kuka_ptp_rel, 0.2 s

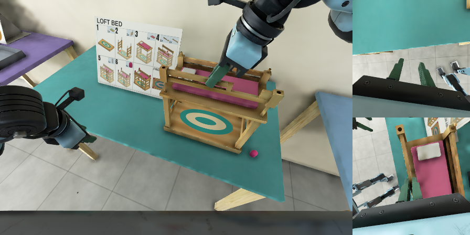R joints 141 39 -92 111 -72 73 1, 480 -86 284, 14 35 -93, 94 -33 2, 7. L joints 94 67 -68 137 -117 89 26, 429 281 116, 34 3 -94, -61 -75 -24, 40. Torso joints 370. Base. Head 0 53. Camera 201 0 504, 60 0 -80, 0 -100 0

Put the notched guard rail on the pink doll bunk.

R: PTP_REL {A1 -1.54, A2 0.30, A3 -0.83, A4 1.15, A5 -1.94, A6 -1.45, A7 0.53}
R: GRIP(0.1)
